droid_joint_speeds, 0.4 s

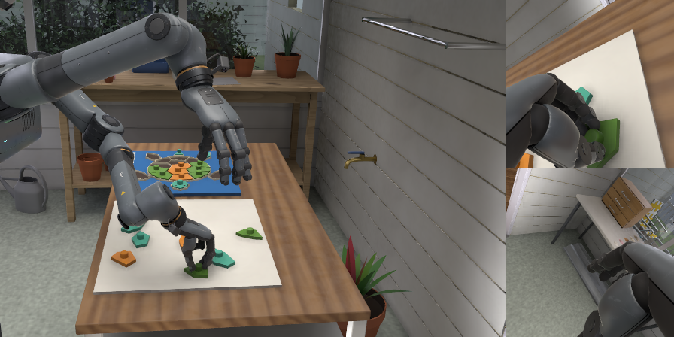R joints 92 60 -57 38 -123 85 -141, 739 -431 1230, 0 0 -100, 69 -72 0, 96, tips 17 -13 122, 29 106 123, 6 107 125, -18 107 121. L joints 66 -9 -74 41 27 -84 108, 639 -109 835, 0 0 -100, -78 -62 0, 14, tips 17 -31 124, 25 -62 125, 6 -61 125, -13 -40 67. Torso joints 678. Base. Camera 871 -1325 1560, -8 93 -35, 99 10 4

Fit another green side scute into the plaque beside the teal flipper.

[0.00, 0.02, 0.00, 0.03, 0.00, 0.01, 0.01, 0.00, 0.000, 0.000, 0.000, 0.000, 0.000, 0.000, 0.000, 0.000, 0.000, 0.000, 0.000, 0.000, 0.09, 0.15, -0.06, 0.27, 0.14, -0.14, 0.05, 1.00, 0.003, -0.038, -0.013, -0.003, 0.023, -0.006, 0.000, 0.021, -0.008, 0.000, 0.000, -0.012, 0.000, 0.000, 0.000, 0.000]
